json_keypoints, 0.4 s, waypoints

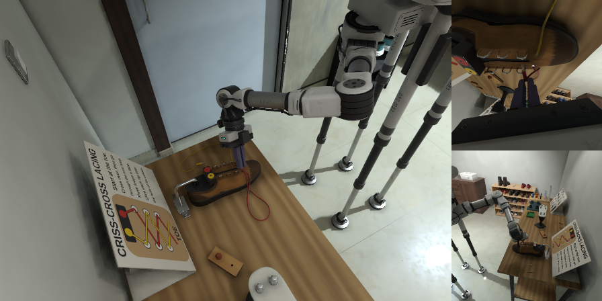R 742 135 913, 10 57 -82, -88 -33 -34, 6. Camera 981 686 1734, -20 -59 -78, -92 39 -6
{"arm": {"points": [730.0, 66.7, 1010.5, 753.3, 139.3, 917.0, 730.7, 130.7, 908.2]}}

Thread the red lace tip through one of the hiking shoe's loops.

{"arm": {"points": [736.2, 59.5, 1003.7, 756.1, 129.7, 907.9, 738.5, 122.8, 901.3]}}
